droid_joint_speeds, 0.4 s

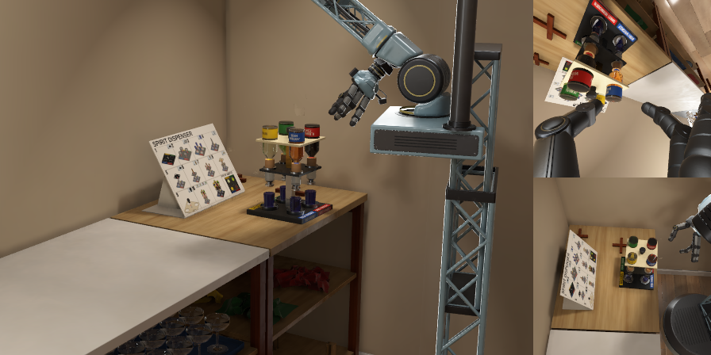R joints 6 52 -77 142 -93 -96 -76, 379 -293 383, 65 26 -72, -40 92 -3, 66, tips 0 -46 176, 30 124 157, 0 44 177, -30 125 157. Torso joints 707. Base. Camera -183 2366 827, 28 -93 -24, -96 -29 1

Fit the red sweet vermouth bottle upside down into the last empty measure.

done
